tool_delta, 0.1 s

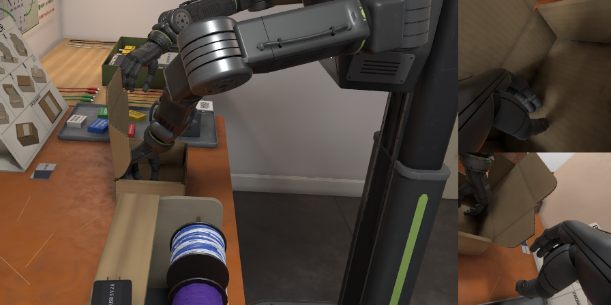R -192 401 1209, -20 96 -18, -51 -26 -82, 44, tips 12 11 104, 18 68 105, 3 68 106, -10 68 103, -23 69 92. L -139 548 984, 12 99 -5, 92 -13 -37, 15, tips 12 -24 104, 18 -51 104, 4 -53 104, -10 -54 102, -23 -57 91. Base. Camera 563, 4 42 91, 100 -9 0

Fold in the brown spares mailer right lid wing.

R493514526500501495500i500500500m500500500r500500500l500500500 L499502507498500500505t501500501i501493502m500496502r500498500l500499500 B500500500
